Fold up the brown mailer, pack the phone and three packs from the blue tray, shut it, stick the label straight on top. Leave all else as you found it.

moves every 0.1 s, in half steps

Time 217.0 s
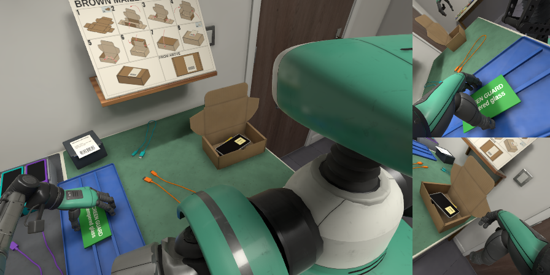C539 R578619436486599509417483554066t515506624i524587626m507587626r490540566l479539560e668580364 L415657345500600500414500449087t515504625i521402625m504402625r488402622l473402605e432589266

hold
hold
hold
Lt500497500i500505500m500504500r500504500l500502501
Lt500496500i500506500m500505500r500505500
Lt500496500i500506500m500505500r500505500l500503501
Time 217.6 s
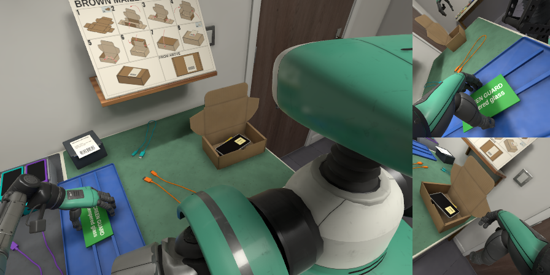C539 R578619436486599509417483554066t515506624i524587626m507587626r490540566l479539560e668580363 L415657345500600500414500448080t515501625i521407625m504406625r488406621l472403606e432589266

Lt500496500i500506500m500505500r500505500l500504502
Lt500496500i500506500m500505500r500505500
Lt500496500i500506500m500505500r500505500l500504502
Lt500501500i500501500m500505500r500505500l500505502
Lm500505500r500505500
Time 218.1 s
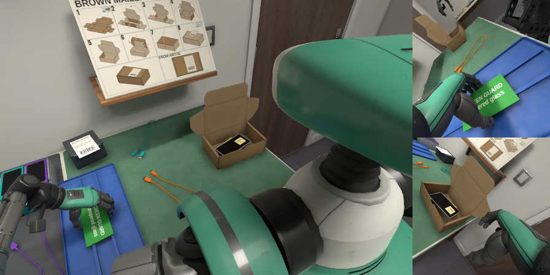C539 R578619436486599509417483554066t515506624i524587626m507587626r490540566l479539560e668580363 L415657345500600500414500448073t515500624i521412625m504412625r488412621l472410609e432589266

Lt500497500i500502500m500499500r500506500l500506501
Lt500490500i500505500m500499500r499500500l500505500
Lt500485500i500507500m500501500r500501500
Lm500503500
Lt500487500i500508500m500504499r501502500l500501500
hold
Lm500504500
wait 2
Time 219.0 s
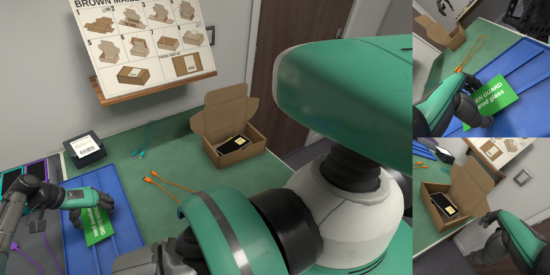C539 R578619436486599509417483554066t515506624i524587626m507587626r490540566l479539560e668580363 L415657345500600500414500448069t516497624i521413625m504413625r488413621l473417609e432589266

hold
L501494502
L500484500
L500462500
L500444500
L500442500
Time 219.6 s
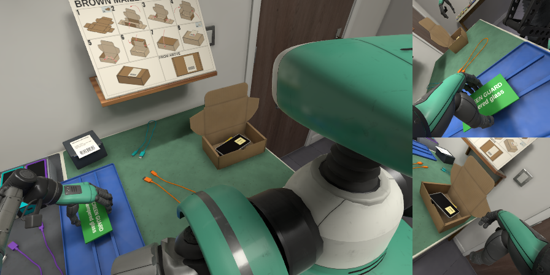C539 R578619436486599509417483554066t515506624i524587626m507587626r490540566l479539560e668580363 L415650345500600500414500449069t516497624i521413625m504413625r488413621l473417609e432587265

L500454497
L500474500
Lt499487500i500508500
hold
hold
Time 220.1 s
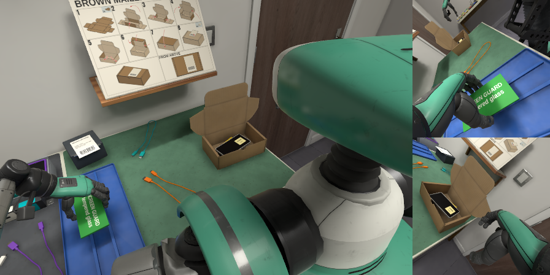C539 R578620436486599509417483554066t515506624i524587626m507587626r490540566l479539560e668580363 L415644345500600500414500449069t515497624i521413625m504413625r488413621l473417609e432586264

hold
L511478505
L524458512500498500500
L548446529501486502500
L570450546503472500500
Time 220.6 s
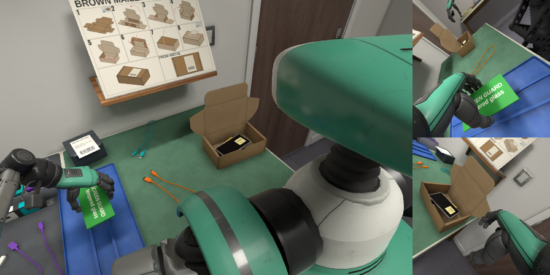C539 R578619436486599509417483554066t515506624i524587626m507587626r490540566l479539560e668580363 L422637349499600500418500443069t515497624i521413625m504413625r488413621l473417609e432585263

L586464559502458499500
L591480565503450498500
L593492568503446498500
L593494568504444499500
L595492570504444499500
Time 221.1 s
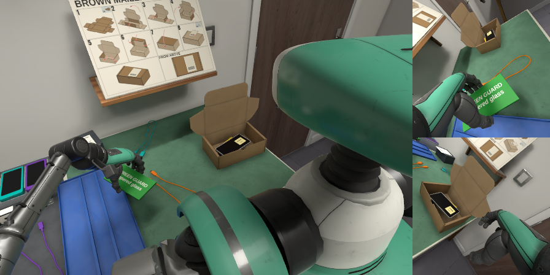C539 R578619436486599509417483554066t515506624i524587626m507587626r490540566l479539560e668580364 L444633365499600501450501413069t515497624i521413625m504413625r488413621l472417609e433584261

L595492570504446499500e488510538
L595492570503446498500e486518557
L595492570504446499500e487526578
L596494569502446499500e490534603
L597492570504446499500e498532624
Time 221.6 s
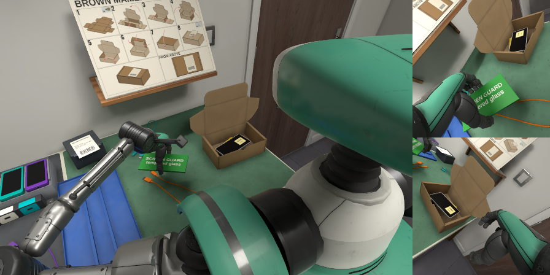C539 R578619436486599509417483554066t515506624i524587626m507587626r490540566l479539560e668580363 L468631383499600503494502400069t515497624i521413625m504413625r488413621l472417609e430589278

L597494570504448499500
L597498570504452499500
L599500569503458500500
L601502568503462500500
L599504566502466499500e572514638
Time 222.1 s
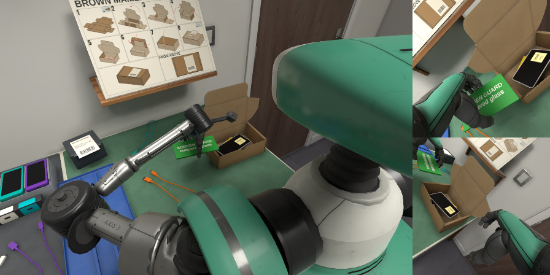C539 R578619436486599509417483554066t515506624i524587626m507587626r490540566l479539560e668580364 L493631400498600505532505405069t515497624i521413625m504413625r488413621l472417609e437597314

L599506566502466499500e582506628
L599504566501466502500
L599506566501468502500
L596508569503472500500
L591512568502480499500
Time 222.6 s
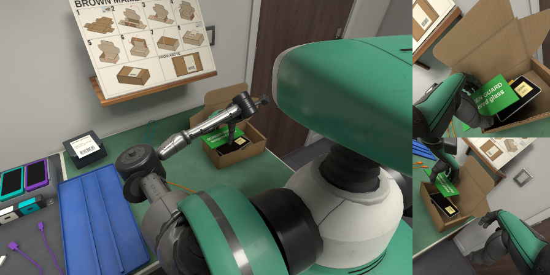C539 R578620436486599509417483554066t515506624i524587626m507587626r490540566l479539560e668580364 L517633417496600504557506418069t515497624i521413625m504413625r488413621l472417609e462599342

L572514559502488499500e588494550
L550514545
L524508527
hold
L498500501t501487500i499508500
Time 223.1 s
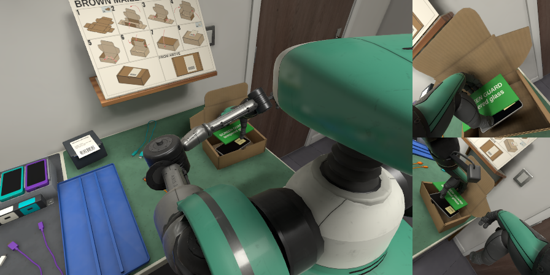C539 R578620436486599509417483554066t515506624i524587626m507587626r490540566l479539560e668579364 L526635425496600505559506420069t515497624i521413625m504413625r488413621l472417609e476598350

hold
hold
L502508499
L502520499
L500534500500502500500
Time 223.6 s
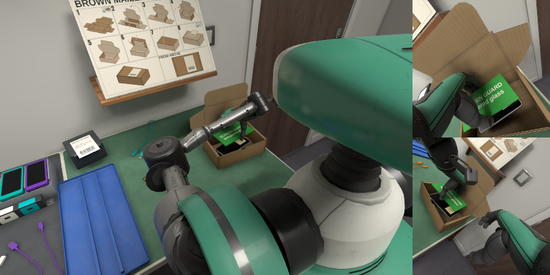C539 R578620436486599509417483554066t515506624i524587626m507587626r490540566l479539560e668579363 L526638425496600505559506420069t516497624i520413625m504413625r488413621l472417609e476599350

L500542500
L500548500
L499548498
L500538500
L499528498
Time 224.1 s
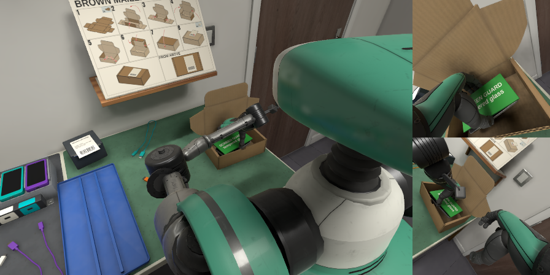C539 R578620436486599509417483554066t515506624i524587626m507587626r490540566l479539560e668580363 L526649425496600505559506419069t516497624i520413625m504413625r488413622l472417609e476604348

L500516500
L500510500t499487500i500508500
hold
hold
hold
Lt500493501i500504500m500502500r500501500
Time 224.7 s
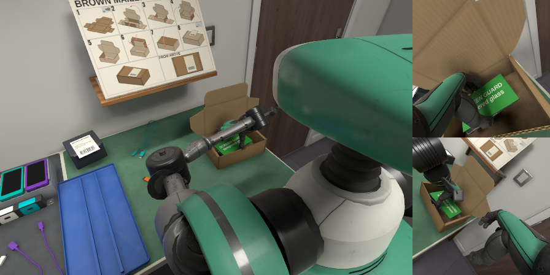C539 R578619436486599509417483554066t515506624i524587626m507587626r490540566l479539560e668579363 L526651425496600505559506419069t515497624i521413625m504413625r488413622l472417609e476605348

Lt501500500i499500500m500501500r500501500
Lt500501500i500499500m500499500r500499500l500499500
Lt500501500i500498500m500498500r500498500l500498500
Lt500501500i500498500m500497500r500497500l500498500
Lt500502500i500497500m500497500r500496500
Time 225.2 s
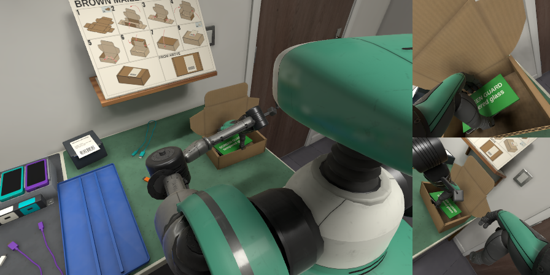C539 R578620436486599509417483554066t515506624i524587626m507587626r490540566l479539560e668579363 L526650425496600505558506419074t515500624i520411625m504411625r488411622l472415609e476605348

Lt500504500i500493500m500494500r500493500l500491498
Lt500503500m500494500r500494500l500489497
Lt499500500m500494500
Li500499500
Lt500498500m500497499
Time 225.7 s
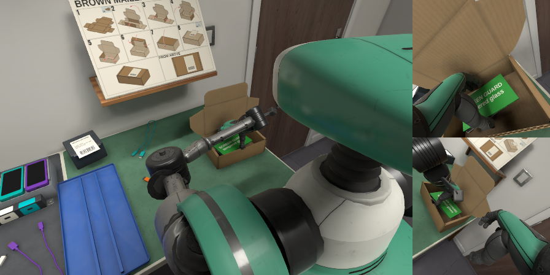C539 R578619436486599509417483554066t515506624i524587626m507587626r490540566l479539560e668579363 L526651425496600505558506419083t515502624i521404625m504404626r488404622l472404607e476605348

hold
hold
L500496500m501500500
L500490500m500501500e497490502
L500482500e496486505
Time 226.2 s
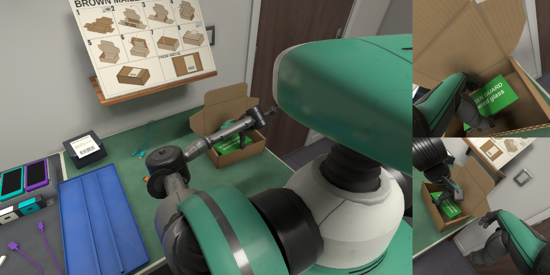C539 R578620436486599509417483554066t515506624i524587626m507587626r490540566l479539560e668580363 L526649426496600505558506419083t515502624i521404625m504403625r488404622l472404606e476605348

L500464497e496482505
L503438493m500501500e496476505
L503426490e497470507
L505434489e497472507
L504456492
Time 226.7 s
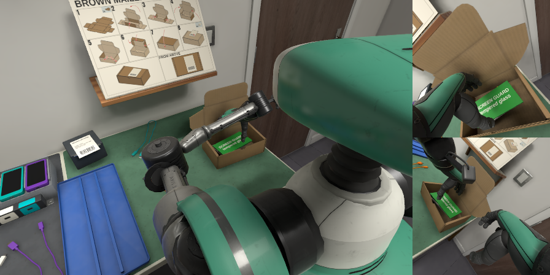C539 R578620436486599509417483554066t515506624i524587626m507587626r490540566l479539560e668580363 L527635424496600505559506419082t515502624i521404625m504404625r488404622l472404606e475599349

L502478496
hold
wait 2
Rt500498501i500503501m500501500r500499501
Rt500492501i499509501m499506500r500497512l500499504
Rt500486499i498515499m498513500r498512541l501500525
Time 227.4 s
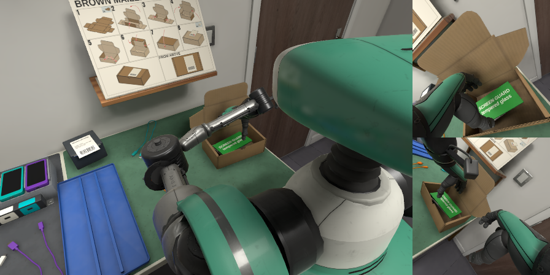C539 R578619436486599509417483554076t515501625i523594627m506591626r491538573l479538562e668580363 L527634423496600505558506419082t515502624i521404625m504404625r488404622l472404606e475598350

Rt500485498i497513498m498516500r496544553l497523546
Rt500489498i498509498m498513499r496562542l492557540
Rr499550516l490562517
Rr501526501l497540498
Rm500501500r501513498l500517493
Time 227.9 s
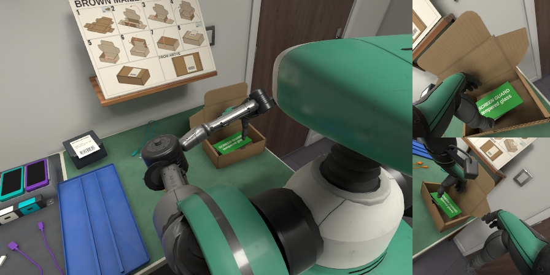C539 R578619436486599509417483554096t515488623i521605624m504606625r487601623l471600605e668580363 L527634423496600505558506419082t515502624i521404625m504404625r488404622l472404606e475598350

R497498500t500502501i500494501m500496500r500501499l502486504 L499498498
R491488501500504500500t500508501i500488501m500491500r500492499l501491504 L488494494500502497500
R481476504500510500500t500511501i500486500m500487500l500490503 L474490484503504493500
R467460506500516500500t500514501i500488500m500487500r500490499l499494500 L459484473505506489500
R456450507500518500500i500488500m500487500r500489500l499491500 L445478465505508487500
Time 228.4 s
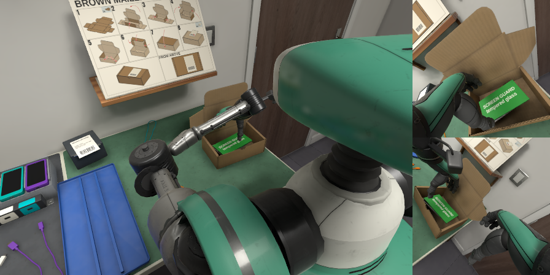C539 R574614437487599510422483560074t515501626i521589625m504591625r488592621l473583611e667580366 L521631420502600507556505418082t515502624i521404625m504404625r488404622l472404606e468599346

R453444509500520500500i500487500m500488500r500488500 L439474463506508484500
R454444511500522500500t500503498i500490500m500488500r500488500l500500499 L439476460506508484500e422504440
R455444510500522500500t500508499i500495500m500495500r500495500l500500499 L440476462506508484500
R454444508500522500500t500510500i500498500m500495500r500495500 L440476462505510487500
R454444508502522499500t500501500m500499500l500499500 L440476462504510485500
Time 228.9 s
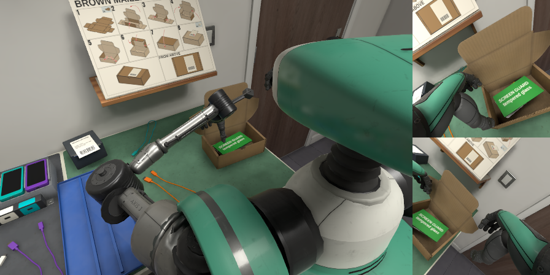C539 R562600439489599512435484574051t515512624i521577625m504579625r488579622l472579609e658582379 L507625410516598512550502413082t515502624i521404625m504404625r488404622l472404606e450600331

R453446509502522499500t501509500i500494500m500495500 L439476463506508484500
R448448510500520500500t500502500i500499500m500498500 L435474468507508483500
R445454510500518500500t500505500i500501500m500499500 L434472476509508479500
R440464509500516500500 L436470497511508475500
R435474509500512500500e433484541 L440470516512506472500e474494443
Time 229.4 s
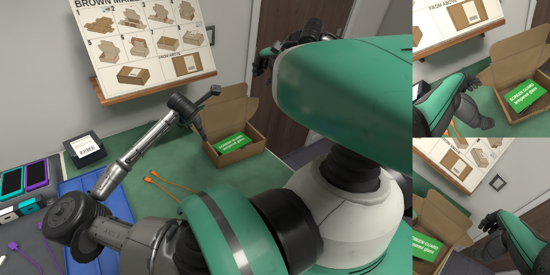C539 R549589442491599513447484584045t515516624i521576625m504576625r488577622l472579609e642581393 L491618406534592517544501410082t515502624i521404625m504404625r488404622l472404606e437601311

R431488510500508500500t500501500 L447472536513504471500
R430498509 L455474547513500471500
R429506507 L464478556513500471500
R431508507 L468478558515500472500
R443508506 L472482547512500476500
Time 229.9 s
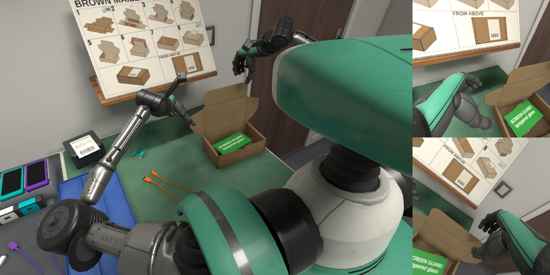C539 R531589444492599513449484585045t515517624i521577625m504577625r488577622l472579609e625579400 L482612419556578526543500410082t515502624i521404625m504404625r488404622l472404606e436603308

R459506505 L480486534508498484500
R478502501 L490492517504498492500
L497496507
hold
hold
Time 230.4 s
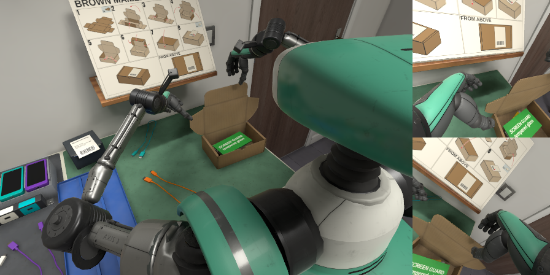C539 R527590445491599514449484585045t515517624i521577625m504577625r488577622l472579609e620579402 L480610422560575529543500410082t515502624i521404625m504404625r488404622l472404606e437604309

hold
Lt500501500
Lt500503500i500497500m500499500r500499500
Lt500506500i500494500m500495501r500496500l500498499
Lt500508499i500492499m500492500r500493500l500495498
Lt500508499i500494499m500491500r500493500l500493497
Lt500505499r500493500l500494497
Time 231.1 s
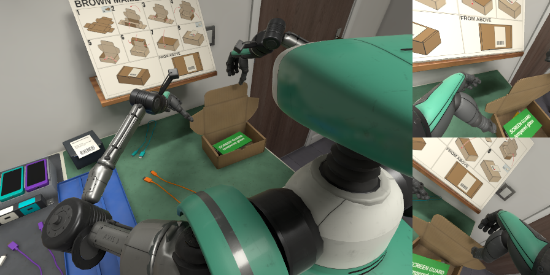C539 R527590445491599514449484585045t515517624i521577625m504577625r488577622l472579609e621579402 L480610422560575529543500410096t515511623i521395624m504395625r488397622l472398604e437604309

hold
hold
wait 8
R500506500t500503500i500497500m500498500r500497500l500497500 Lt500492501i500506501m500503500r500503500l500502501
R500516500t500505500i500495500m500495500r500495500l500495500 Lt500487501i500512501m500509500r500508500l500506503
R500526500502502499500t500505500r500495500 Lt500484501i500515501m500512500r500512500l500508504
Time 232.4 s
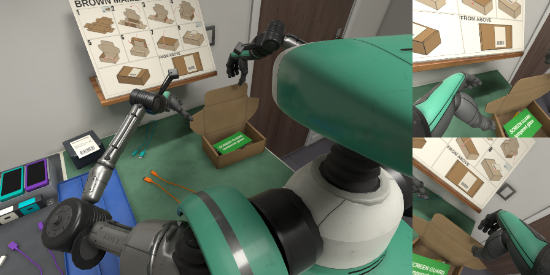C539 R527592445491599514449484585039t515520625i521573625m504573625r488574622l472575609e621580402 L480610422560575529543500410086t515503624i521404625m504400625r488399622l472400604e437604309

R500534500t500505500i500495500m500495500r500495500l500495500 Lt500486500i500512500m500512500r500512500
R500536500t500504500i500495500m500495500r500495500l500495500 Lt500487500i500512500m500512500r500512500l500505502
R502536499t500504500i500495500m500495500r500495500l500495500 Lt500487500i500511500m500512500r500512500l500507503
R502528499t500505500i500495500m500495500r500495500l500495500 Lt500493500i500510500m500512500r500512500l500512503
R500520500t500505500i500495500m500495500r500495500l500495500e506502498 Lt500495500i500505500m500510500r500510500
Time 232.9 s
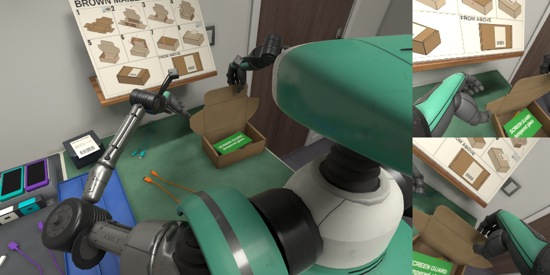C539 R527600445492599515450483585025t515526625i521566625m504566625r488566622l472568609e623584401 L480610422560575529543500410050t515485624i521422625m504419625r488418622l472413610e437604309

R500512500t500505500i500495500m500495500r500495500l500495500 Li500503500m500505500r500505500
Rt500505500i500495500m500495500r500495500l500494500 Li500502500m500499500r500503500l500505499
Rt500505500i500495500m500495500r500495500l500494500 Lt500490499i500507499m500501500
Rt500505500i500495500m500495500r500495500l501494500 Lt500501500i500501500m500501500l500502500
Rt500505500i500495500m500495500r500495500l501494500 Lt500493499i500503499m500504499l500501500
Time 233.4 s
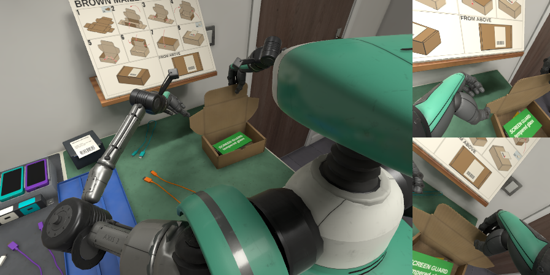C539 R527601445492599514450483585010t515534625i521558626m504558625r488559622l472559609e623583401 L480610422560575529543500410041t515480624i521426625m504422625r488423622l472420609e437604309

Rt500505500i500495500m500495500r500495500l500494500 Lt500504500i500496500m500501500
Rt500505500i500494500m500495500r500495500l500495500
R500498500501500502500t500505500i500494500m500495500r500495500 Lt500504501
R500500500508500504500t500506500i500497500m500496500r500496500
R500504500513500508500t500509497i500495498m500499499r500495500l500496500
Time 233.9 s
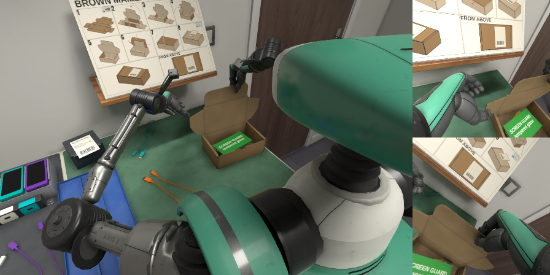C539 R527601445490598518450480584000t515537626i521553626m504552626r488552622l472553609e624584401 L480610422560575529543500410045t515483624i521423625m504423625r488423622l472421609e437604309

R500508500522500514500t502523490i499487494m500496497
R500512500529500516500t505536480i499482490m501493495
R502514499533500518500t506540477i498481489m501492495r501494497
R503516498534500520500t506540478i499480490m501491496l502497499
R505518494532500521500t505537479i500477489m500489495r501493496l502496498
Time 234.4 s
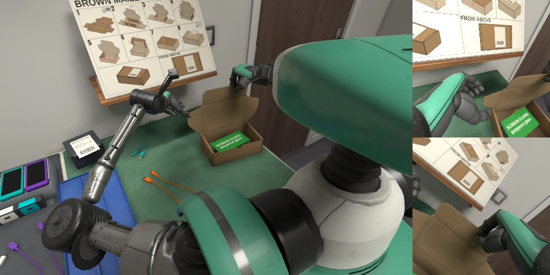C539 R527602445476588542455452575000t516541624i521554626m505552624r487550622l472551610e632589398 L480610422560575529543500410045t515483625i521423625m504423625r488423622l472421609e437604309

R506520491532500521500t504536480r501494497
R506522491532500521500i498475488l500497499
R506524491532500521500
R507526490532500521500i498474487l499500500e525528480
R509528489532500521500
